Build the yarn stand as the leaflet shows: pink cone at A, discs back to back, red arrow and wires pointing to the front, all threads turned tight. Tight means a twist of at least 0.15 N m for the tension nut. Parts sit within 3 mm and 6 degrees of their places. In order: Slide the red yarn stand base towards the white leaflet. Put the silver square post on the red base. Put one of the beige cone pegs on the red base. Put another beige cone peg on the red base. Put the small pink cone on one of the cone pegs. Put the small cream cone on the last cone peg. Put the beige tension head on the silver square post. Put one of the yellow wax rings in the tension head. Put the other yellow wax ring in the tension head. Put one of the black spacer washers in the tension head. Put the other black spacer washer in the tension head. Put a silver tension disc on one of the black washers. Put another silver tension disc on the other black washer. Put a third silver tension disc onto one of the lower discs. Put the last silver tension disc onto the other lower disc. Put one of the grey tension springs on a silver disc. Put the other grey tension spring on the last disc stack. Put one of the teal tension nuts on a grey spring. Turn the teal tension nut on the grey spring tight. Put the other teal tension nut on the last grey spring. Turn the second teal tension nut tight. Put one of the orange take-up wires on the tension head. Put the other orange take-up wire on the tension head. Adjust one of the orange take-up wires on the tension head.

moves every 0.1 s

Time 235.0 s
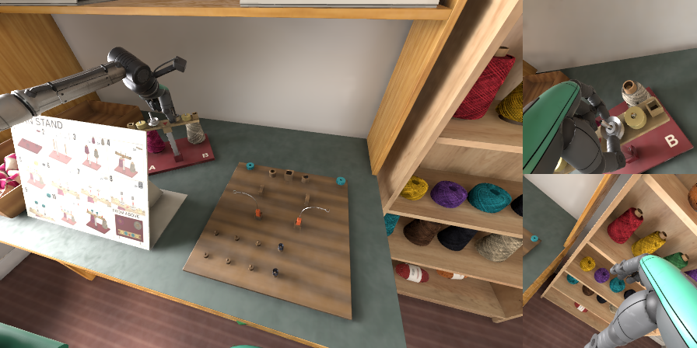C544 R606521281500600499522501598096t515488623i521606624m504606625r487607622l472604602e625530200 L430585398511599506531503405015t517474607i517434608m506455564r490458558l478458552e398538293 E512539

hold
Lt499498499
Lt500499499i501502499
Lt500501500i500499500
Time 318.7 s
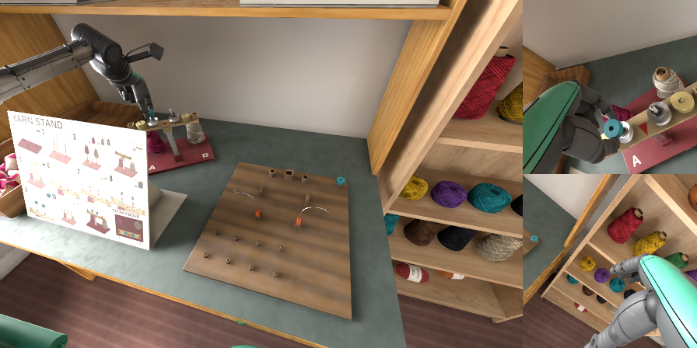C544 R606521281500600499522501598096t515488623i521606624m504606625r487607622l472604602e625530200 L415576393501600501532500405010t509469624i520434625m507455570r490458563l478459556e393534289 E512539

Lt499483497i503516496
Lt500483498i501516496
Lt503484498i500516496
Lt498498500i503502500
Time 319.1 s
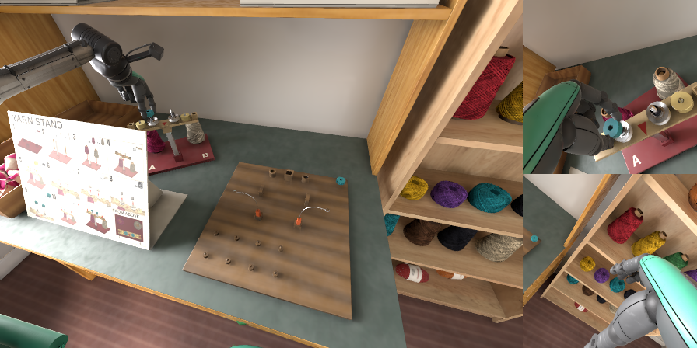C544 R606521281500600499522501598096t515488623i521606624m504606625r487607622l472604602e625530200 L415575393501600501532500405001t501463624i528439625m507455570r490458563l478459556e393534289 E512539

Lt497501500i504499500
Lt497503500i504497500
Lt500505500i501496499
Lt506507500i495493500
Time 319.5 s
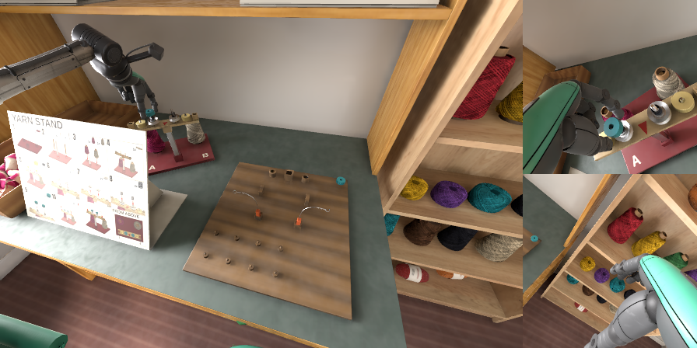C544 R606521281500600499522501598096t515488623i521606624m504606625r487607622l472604602e625530200 L415576393501600501532500405007t499467624i531435625m507455570r490458563l478459556e393534289 E512539

Lt513509500i488492500
Lt515507500i485494500
Lt511502500i489499500
Lt506494499i495507499
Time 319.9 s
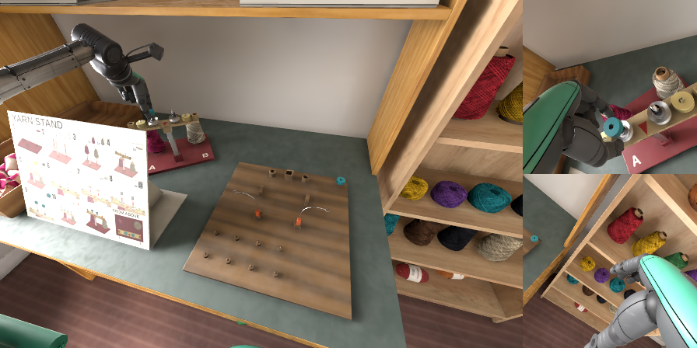C544 R606521281500600499522501598096t515488623i521606624m504606625r487607622l472604602e625530200 L415576393501600501532500405017t514474625i516429625m507455570r490458563l478459556e393534289 E512539

Lt503486497i500514497
Lt501484497i501516497
Lt498487497i502514497
Lt497487497i503514497
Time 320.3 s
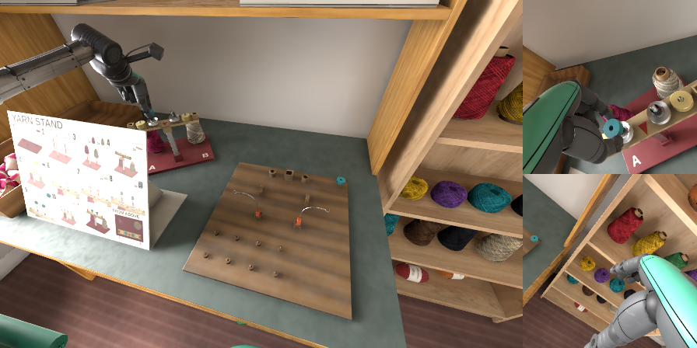C544 R606521281500600499522501598096t515488623i521606624m504606625r487607622l472604602e625530200 L415576393501600501532500405011t514470625i515433625m507455570r490458563l478459556e393534289 E512539

L500500499t497486496i504514496
Lt497485497i504515496
Lt497484497i504515496
Li504516496
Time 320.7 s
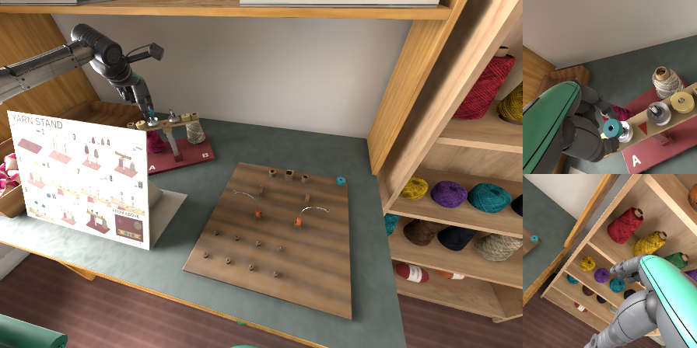C544 R606521281500600499522501598096t515488623i521606624m504606625r487607622l472604602e625530200 L415576393501600501532500405008t507468625i522434626m507455570r490458563l478459556e393534289 E512539

Lt500483497i503516496
Li501516496
Lt503484498
Lt497500500i503501499
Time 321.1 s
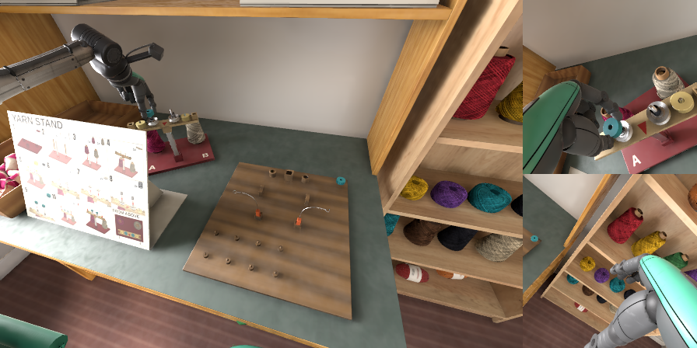C544 R606521281500600499522501598096t515488623i521606624m504606625r487607622l472604602e625530200 L415576393501600501532500405001t501463624i528439625m507455570r490458563l478459556e393534289 E512539

Lt496503500i505498499
Lt497505500i503496500
Lt503507500i498494500
Lt510508500i490492500
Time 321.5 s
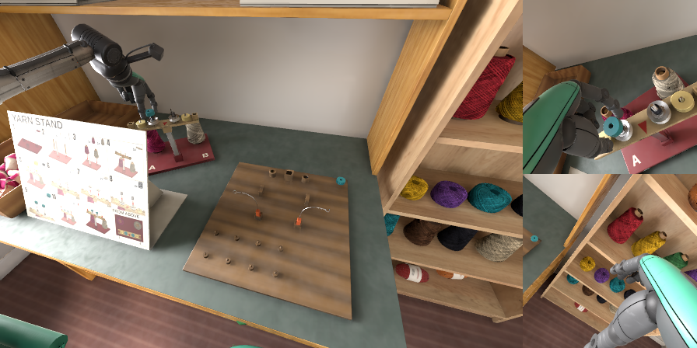C544 R606521281500600499522501598096t515488623i521606624m504606625r487607622l472604602e625530200 L415576393501600501532500405008t498468624i531435625m507455570r490458563l478459556e393534289 E512539

Lt515507500i485493500
Lt513504500i487497500
Lt508497499i493504499
Lt504489498i498512498
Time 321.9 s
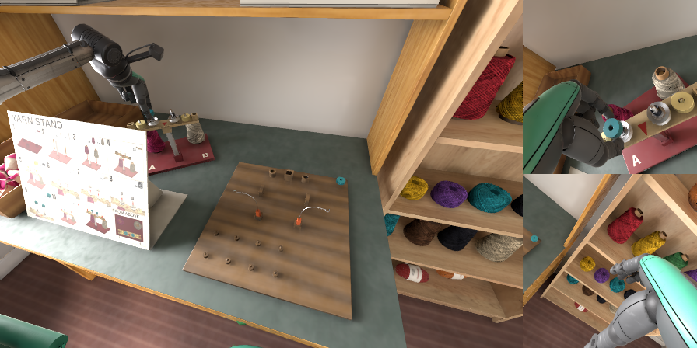C544 R606521281500600499522501598096t515488623i521606624m504606625r487607622l472604602e625530200 L415576393501600501532500405014t515472624i516431625m507455570r490458563l478459556e393534289 E512539

Lt502485497i501516497
Lt499486497i502514497
Lt498487497i503514497
Lt497486497i504514497
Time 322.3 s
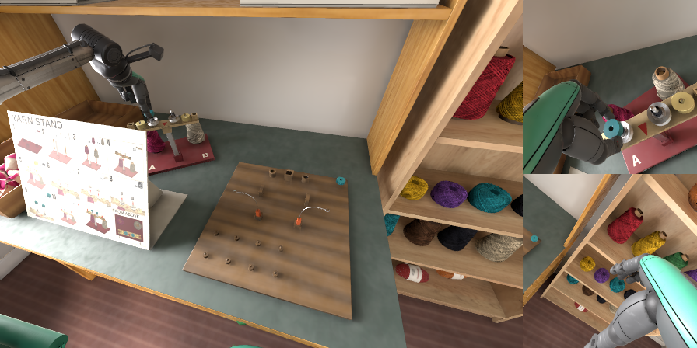C544 R606521281500600499522501598096t515488623i521606624m504606625r487607622l472604602e625530200 L415576393501600501532500405011t513470624i516433625m507455570r490458563l478459556e393534289 E512539

Lt497486497
Lt497485497i504515496
Lt498484497i504515496
Lt500483497i504516496
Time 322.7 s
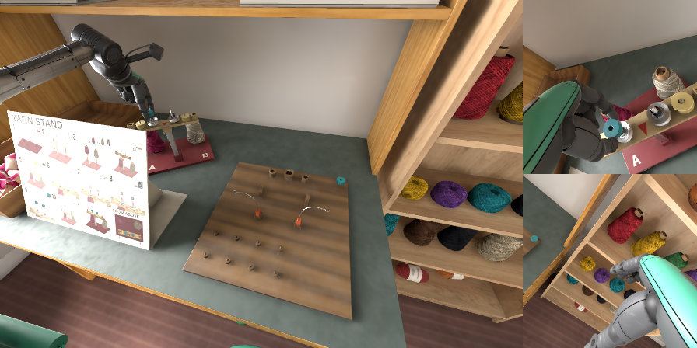C544 R606521281500600499522501598096t515488623i521606624m504606625r487607622l472604602e625530200 L415576393501600501532500405007t506468624i523435626m507455570r490458563l478459556e393534289 E512539

Lt501483497i502516496
Lt503484498
Lt497499500i502502500
Lt496502500i504498500
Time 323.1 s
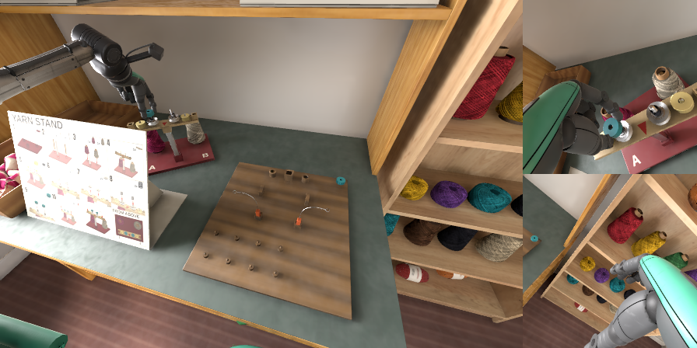C544 R606521281500600499522501598096t515488623i521606624m504606625r487607622l472604602e625530200 L415576393501600501532500405002t500464624i529438626m507455570r490458563l478459556e393534289 E512539

Lt496503500
Lt500505500i500495499
Lt507508500i493493500
Lt514508500i487492500
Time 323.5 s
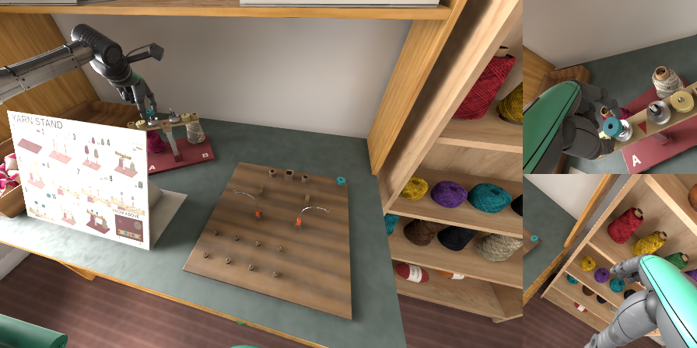C544 R606521281500600499522501598096t515488623i521606624m504606625r487607622l472604602e625530200 L415576393501600501532500405011t502470625i527432625m507455570r490458563l478459556e393534289 E512539

Lt515507500i486495500
Lt511500500i491501500
Lt505492499i496509499
Lt502485497i500515497
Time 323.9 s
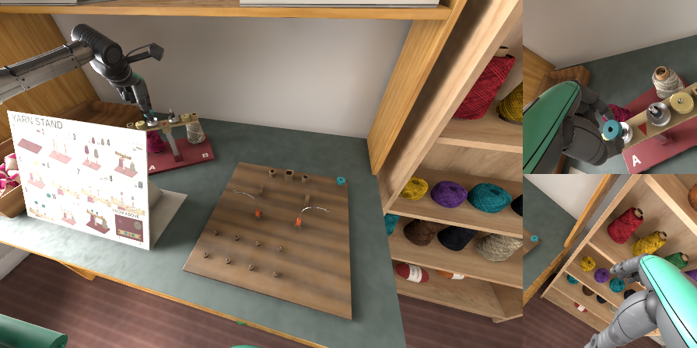C544 R606521281500600499522501598096t515488623i521606624m504606625r487607622l472604602e625530200 L415576393501600501532500405012t515471624i515432625m507455570r490458563l478459556e393534289 E512539

Lt498485497i501515497
Li502514497
Lt498487496i504514496
Lt498486496
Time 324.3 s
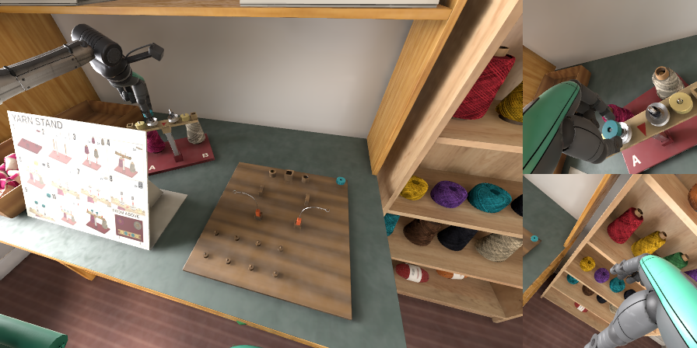C544 R606521281500600499522501598096t515488623i521606624m504606625r487607622l472604602e625530200 L415576393501600501532500405010t513470625i517434625m507455570r490458563l478459556e393534289 E512539

Lt497485497i504514496
Lt497484497i504514496
Lt498483497i504515496
Lt499484497i503515496
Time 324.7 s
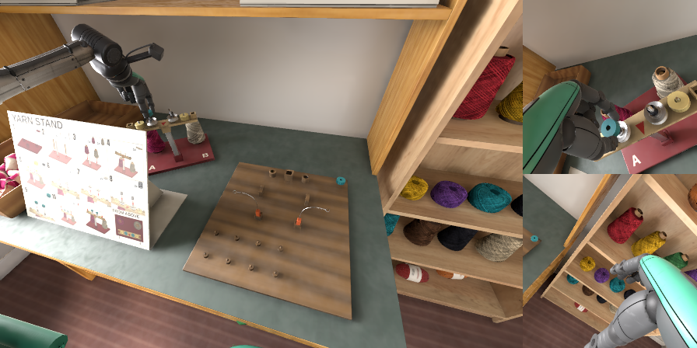C544 R606521281500600499522501598096t515488623i521606624m504606625r487607622l472604602e625530200 L415576393501600501532500405005t507466625i524437625m507455570r490458563l478459556e393534289 E512539

Lt500484497i500515496
Lt495498500i503502500
Lt494504500i505495501
Lt492508501i508489503
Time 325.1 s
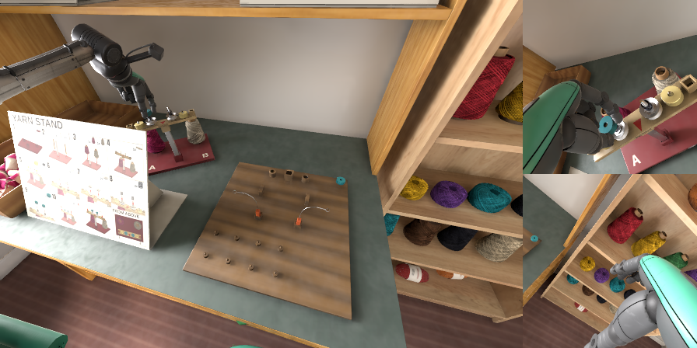C544 R606521281500600499522501598096t515488623i521606624m504606625r487607622l472604602e624530200 L415576393501600501532500405000t501463624i529440625m507455570r490458563l478459556e393534289 E512539

Lt496507500i504493501
Lt504508500i497493500
L500500500t512508500i489492500
Lt515507500i485493500
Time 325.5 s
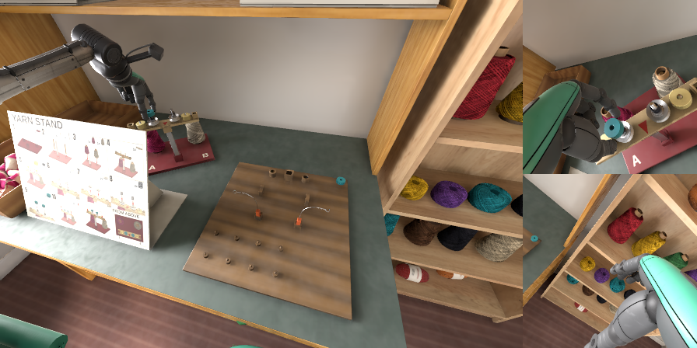C544 R606521281500600499522501598096t515488623i521606624m504606625r487607622l472604602e625530200 L415576393501600501532500405012t503470625i527432625m507455570r490458563l478459556e393534289 E512539

Lt512503500i488498500
Lt507496499i494506499
Lt503488498i499513498
Lt502484497i501515497
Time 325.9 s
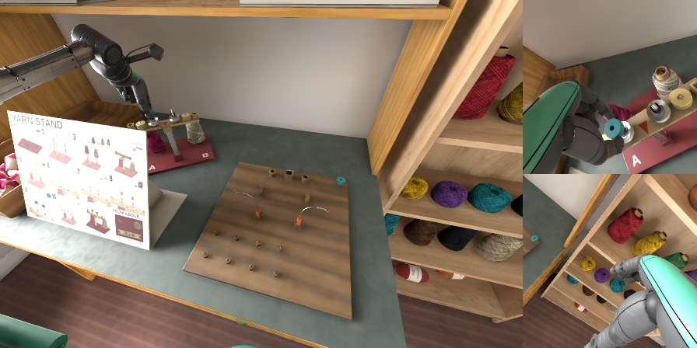C544 R606521281500600499522501598096t515488623i521606624m504606625r487607622l472604602e625530200 L415576393501600501532500405012t515471624i515433625m507455570r490458563l478459556e393534289 E512539

Lt498486497i502514497
hold
Lt497486496i504514496
Lt497486496i504515496
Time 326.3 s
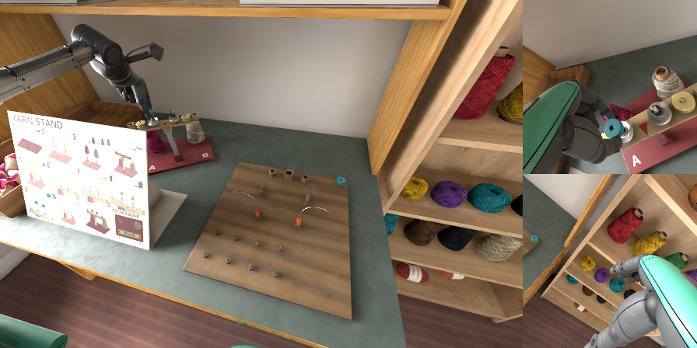C544 R606521281500600499522501598096t515488623i521606624m504606625r487607622l472604602e625530200 L415576393501600501532500405011t512470625i517433625m507455570r490458563l478459556e393534289 E512539

Lt497485497i505515496
Lt497483497i504516496
Lt498483497i503516496
L500500500500501500500t499483497i501516496
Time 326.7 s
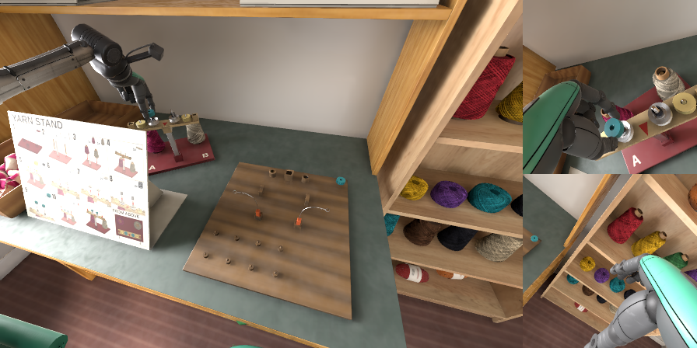C544 R606521281500600499522501598096t515488623i521606624m504606625r487607622l472604602e625530200 L415576393501600501532500405007t506467625i525435626m507455570r490458563l478459556e393534289 E512539

Lt501483497i499516495
Lt495498499i504503499
Lt493501499i505500499
Lt494502499i504499499
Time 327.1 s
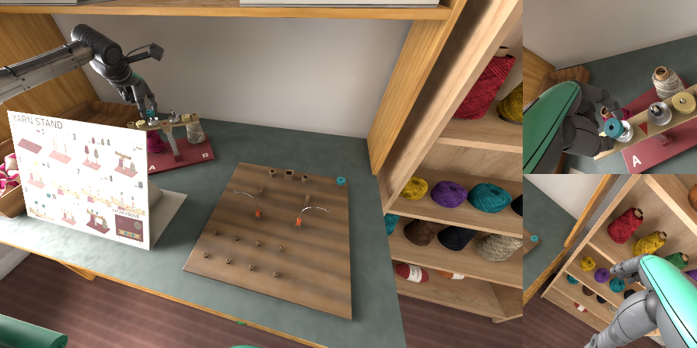C544 R606521281500600499522501598096t515488623i521606624m504606625r487607622l472604602e625530200 L415576393501600501531500405004t499466624i531437625m507455570r490458563l478459556e393534289 E512539

Lt500505500i498495500
Lt509508500i492493500
Lt515508500i486493500
Lt514506500i486495500
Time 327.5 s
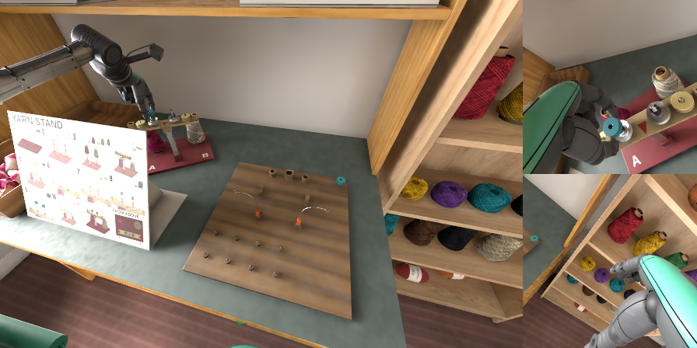C544 R606521281500600499522501598096t515488623i521606624m504606625r487607622l472604602e625530200 L415576393501600501531500405014t507472624i524430625m507455570r490458563l478459556e393534289 E512539

Lt509499500i491502500
Lt504490499i497510499
Lt502484497i501516497
Lt498486497i502515497
Li503514497
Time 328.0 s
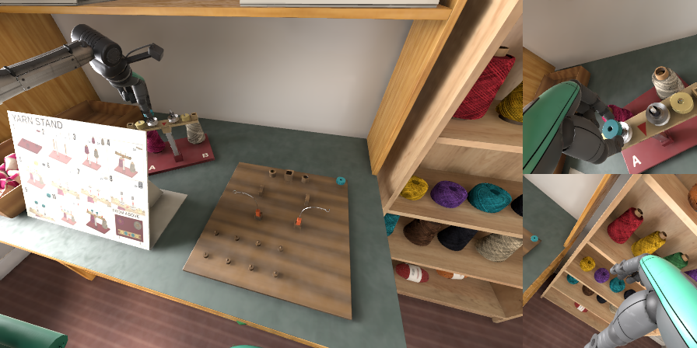C544 R606521281500600499522501598096t515488623i521606624m504606625r487607622l472604602e625530200 L415576393501600501531500405011t515470624i515433625m507455570r490458563l478459556e393534289 E512539

Lt497487496
Lt497486496i504514496
Lt496485497i504515496
Lt496484497i505515496
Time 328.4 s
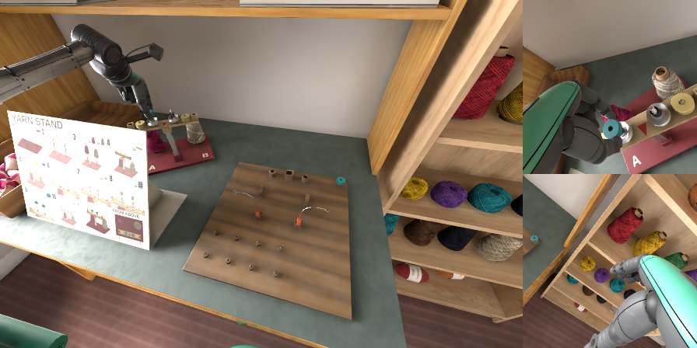C544 R606521281500600499522501598096t515488623i521606624m504606625r487607622l472604602e625530200 L415576393501600501531500405010t513470625i518433626m507455570r490458563l478459556e393534289 E512539

Lt496483497i504516496
Lt497482497i503517496
Lt500487498
Lt492505501i505492503
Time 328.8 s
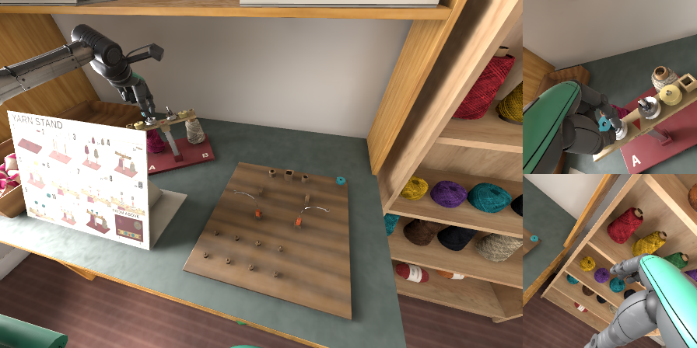C544 R606521281500600499522501598096t515488623i521606624m504606625r487607622l472604602e624530200 L416576393501600501531500405000t508457624i524450622m507455570r490458563l478459556e393534289 E512539

Lt490508500i507488503
Lt490509500i508488502
Lt497507500i503492500
Lt505508500i495492500
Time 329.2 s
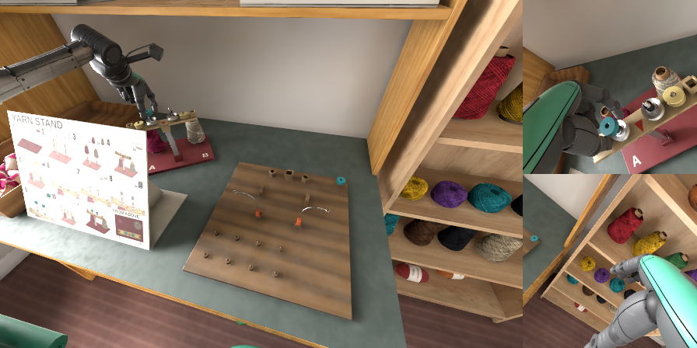C544 R606521281500600499522501598096t515488623i521606624m504606625r487607622l472604602e625530200 L415576393501600501531500405005t498466624i532437625m507455570r490458563l478459556e393534289 E512539

Lt513509500i488492500
Lt515507500i485494500
Lt511502500i489499500
Lt506494499i495507499
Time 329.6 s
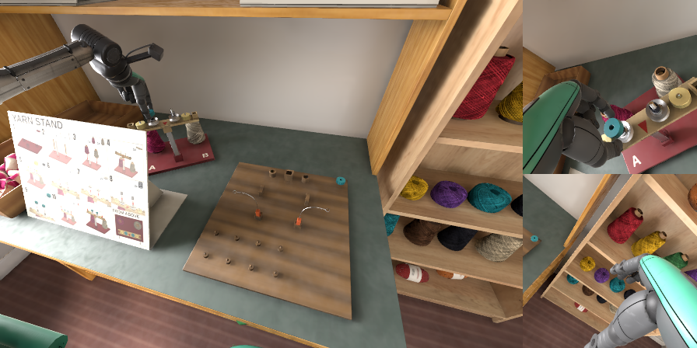C544 R606521281500600499522501598096t515488623i521606624m504606625r487607622l472604602e625530200 L415576393501600501531500405017t513474624i516429625m507455570r490458563l478459556e393534289 E512539

Lt503486498i500514498
Lt502485497i502515497
Lt498487497i502514497
Lt498487497
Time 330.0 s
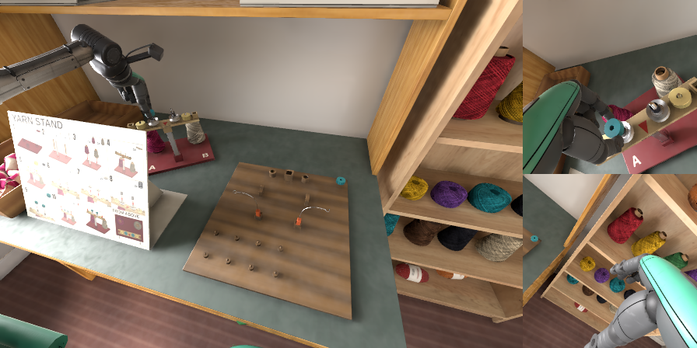C544 R606521281500600499522501598096t515488623i521606624m504606625r487607622l472604602e625530200 L415576393501600501531500405011t515470624i516433625m507455570r490458563l478459556e393534289 E512539

Lt498487497i503514497
Lt498486496
Li504514496
Lt498485496
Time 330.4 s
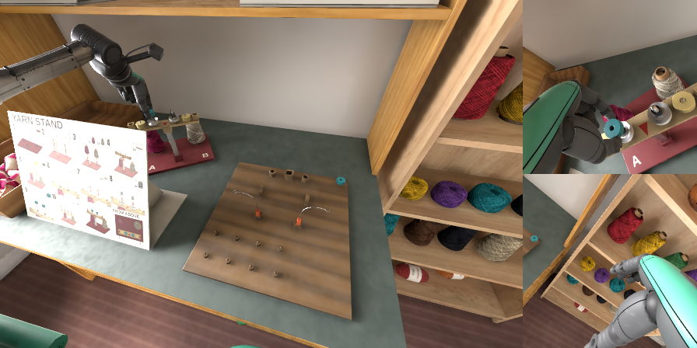C544 R606521281500600499522501598096t515488623i521606624m504606625r487607622l472604602e625530200 L415576393501600501531501405010t512470625i518433626m507455570r490458563l478459556e393534289 E512539

Lt498485497i503515496
hold
hold
Lt499490497i501510497
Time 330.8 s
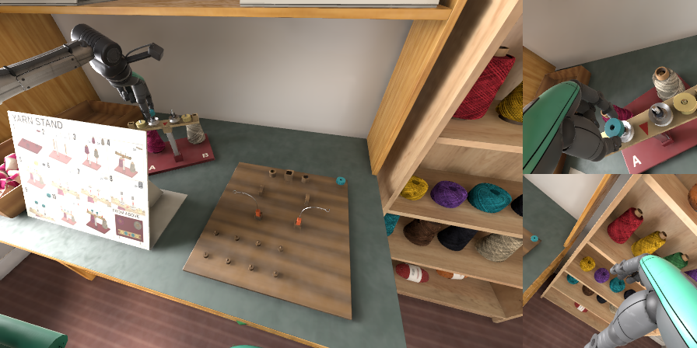C544 R606521281500600499522501598096t515488623i521606624m504606625r487607622l472604602e625530200 L415576393501600501531501405009t511469625i522433626m507455570r490458563l478459556e393534289 E512539

Lt495498499i502503499
Lt493504499i503497499
Lt494504499
Lt501505500i498496500
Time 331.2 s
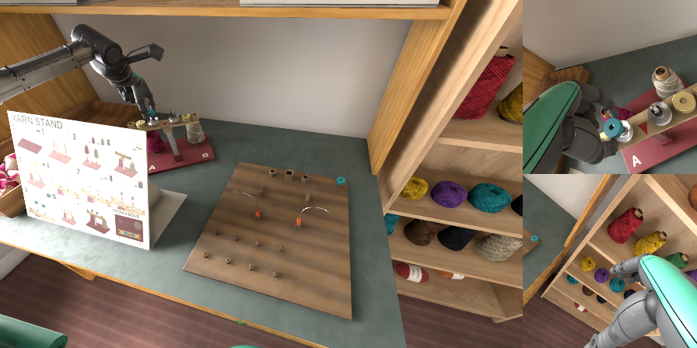C544 R606521281500600499522501598096t515488623i521606624m504606625r487607622l472604602e625530200 L415576393501600501531500405014t505472624i525431625m507455570r490458563l478459556e393534289 E512539

Lt506504500i493497500
Lt509503500i491498500
Lt499500500i501500500
Lt501501500i499501500m500501502r500501501l500500501
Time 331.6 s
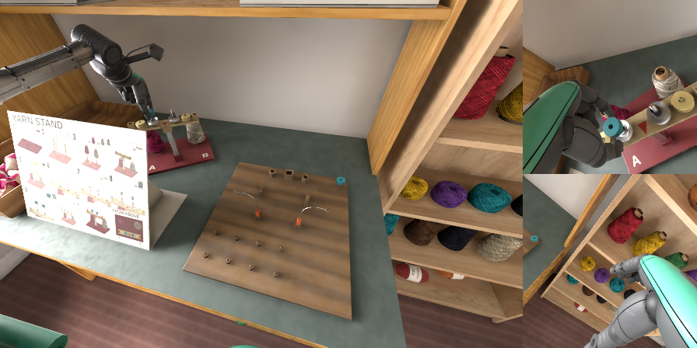C544 R606521281500600499522501598096t515488623i521606624m504606625r487607622l472604602e625530200 L415576393501600501531500405018t511475625i520428625m507455570r490458563l478459556e393534289 E512539

Lt502502500i497501500m500501504r500500502l500500502
Lt505502500i495501500l501502504
Lr500500502
Lt501503500i499498500
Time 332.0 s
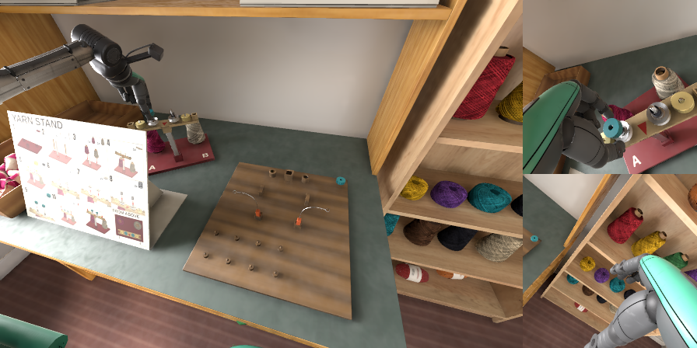C544 R606521281500600499522501598096t515488623i521606624m504606625r487607622l472604602e625530200 L415576393501600501531500405019t515477625i515429625m507456574r490459565l479461559e393534289 E512539

L500497499t500504500i499497500r500501501
L500492499
L500486500i500498500
L500483500
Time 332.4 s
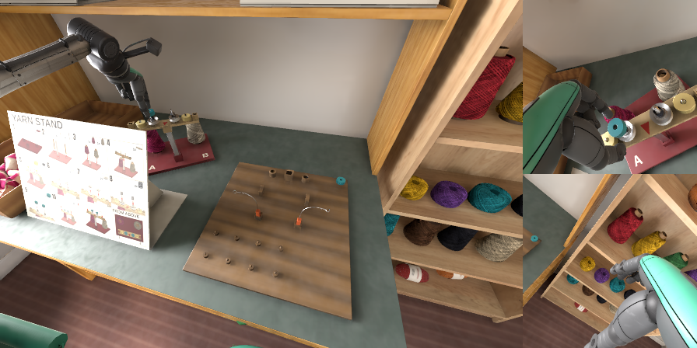C544 R606521281500600499522501598096t515488623i521606624m504606625r487607622l472604602e625530200 L415572393501600501531500405024t514480625i515426625m507456574r490459566l479461560e393534289 E512539

L500484500
L501487500
L501493500
L500497500
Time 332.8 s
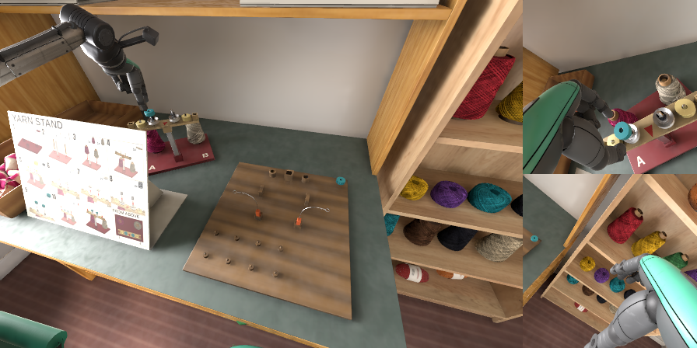C544 R606521281500600499522501598096t515488623i521606624m504606625r487607622l472604602e625530200 L415568393501600501531500405025t514480625i515425625m507456574r490459566l479461560e393532289 E512539

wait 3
Lt501501500i500499500m500501501
Lt500507501i501492502m499500510
Lt500518501i504482502m498489532
Lt500526499i505474499m499460547
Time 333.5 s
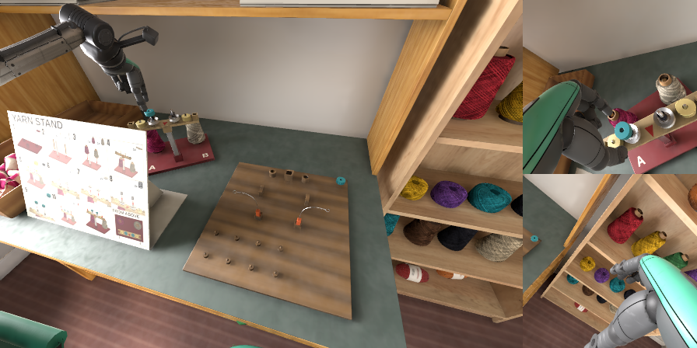C544 R606521281500600499522501598096t515488623i521606624m504606625r487607622l472604602e625530200 L415568393501600501531500405036t515487626i516417627m506456586r490459566l479461560e393532289 E512539

Lt501525497i506480497m500447540
Li506486497m502450519
Lm501470503
hold
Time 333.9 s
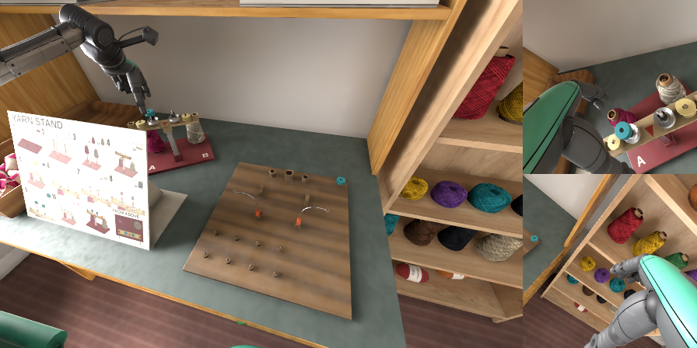C544 R606521281500600499522501598096t515488623i521606624m504606625r487607622l472604602e625530200 L415568393501600501531500405096t515511623i523395624m506402626r490459566l479461560e393532289 E512539

Lt500501500m500495500
hold
hold
L500500500500497500500t500495501i500504501m500501500
L500501500500492500500t500488502i500510502m500507500
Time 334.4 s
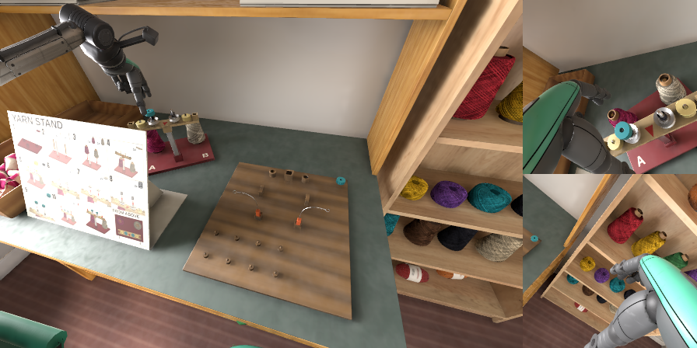C544 R606521281500600499522501598096t515488623i521606624m504606625r487607622l472604602e625530200 L415568393501600501532500405096t515512623i524395624m506394626r490459566l479461560e393532289 E512539

L500503501500486500500t500483501i500515501m500512500
L500504502500480501500t499486501i500512500m500512500
L500504502499476501500t500489500i500510500m500512500
L501504502499474501500t500489500i500510500m500512500
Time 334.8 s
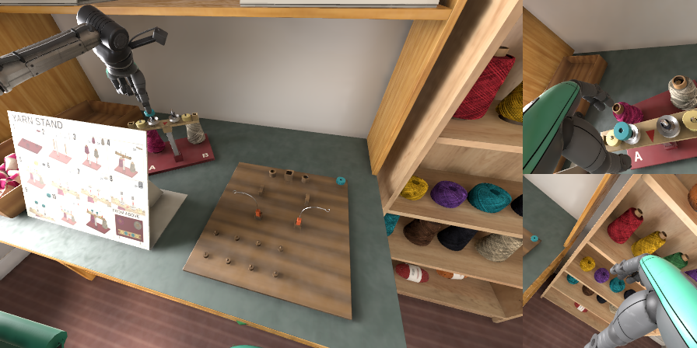C544 R606521281500600499522501598096t515488623i521606624m504606625r487607622l472604602e625530200 L415569393500600501551501414072t515495625i524410626m506406625r490459566l479461560e397532293 E512539

L501505501499474501500t500486500i500511500m500512500
L501505501500477501500i500510500m500512500e519496515
L500503501500483500500t500497500i500505500m500511500
L500501501500489500500t500498500i500505500m500505500
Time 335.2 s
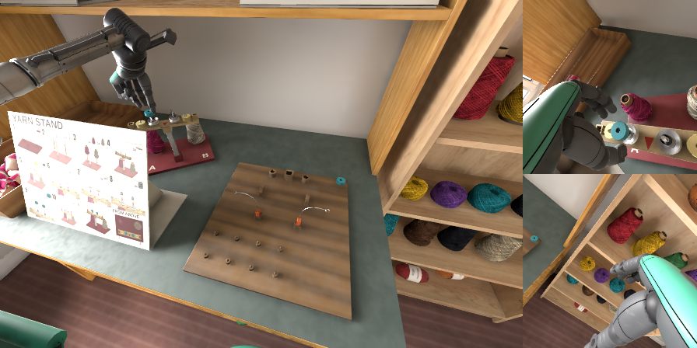C544 R606521281500600499522501598096t515488623i521606624m504606625r487607622l472604602e625531201 L415572394500600500576500435045t515482625i524422626m506421626r490459566l479461560e404531298 E512539

L500501500499494500500t500501500i500502500m500501500
Lt500491499i499506499m500503499r500500499l500500499
L499503500t500499500i500502500m500502500r500501500l499500500
L500507500t500494499i500504499m500504499l500500499
